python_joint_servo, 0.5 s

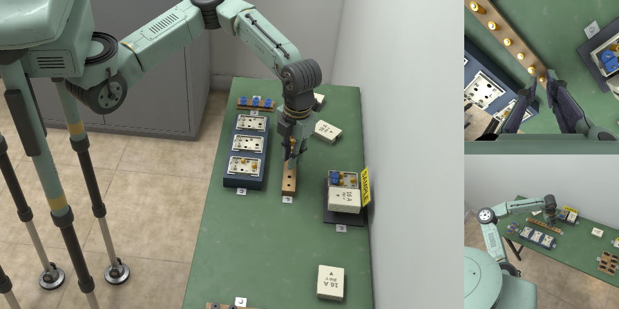R joints -44 104 88 107 -104 -88 77, 694 -91 62, -1 0 -100, 64 -77 0, 18. Torso joints 611. Base. Camera 502 -1036 993, 3 72 -70, 100 -4 1
arm.servo_j([-0.762, 1.811, 1.542, 1.869, -1.816, -1.528, 1.343])
arm.gripper.move(0.018)
torso.move(0.611)
base.move(0.000, 0.000, 0.000)

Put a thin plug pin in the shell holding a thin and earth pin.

arm.servo_j([-0.762, 1.798, 1.555, 1.876, -1.795, -1.517, 1.337])
